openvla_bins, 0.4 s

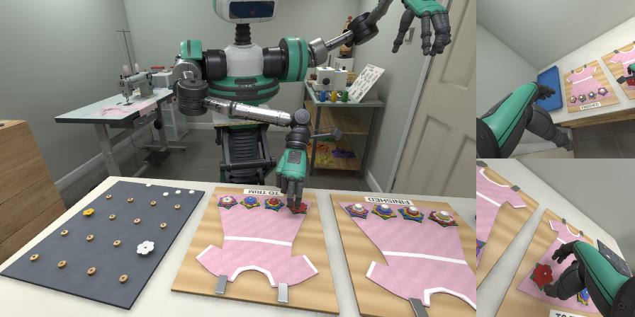R 163 111 677, 3 90 43, -33 42 -85, 53, tips 15 13 125, 24 81 126, 6 81 125, -10 40 66, -22 40 59. L 464 -293 639, 3 89 45, -13 -44 89, 96, tips 15 12 123, 21 -106 124, 4 -106 125, -13 -107 122, -28 -104 102. Base. Camera 1264, -3 -89 -45

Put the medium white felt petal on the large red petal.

63 133 106 127 128 128 117 128 128 128 128 127 128 128 127 128 128 128 128 128 128 128 128 128 128 128 128 128 255 128 128 128 128 128 128 128 128 128 128 128 128 128 128 128 128 128 128
